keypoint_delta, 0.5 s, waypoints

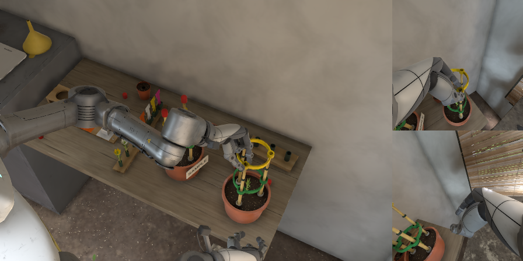R 142 1047 438, 26 61 75, 94 3 -34, 16, tips 15 28 134, 16 73 136, 7 47 80, -11 44 71. L 133 953 614, 42 85 -33, -67 4 -74, 7, tips 15 -32 135, 17 -61 136, 7 -49 69, -11 -46 61. Base. Camera 2041, 0 80 60, 100 0 0

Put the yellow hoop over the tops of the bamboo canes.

R499500501505499498496499501t500500500i500500500m500500500r500500500 L501552500504499505495500495t500491498i502509497m500500500r500500500 B500500500
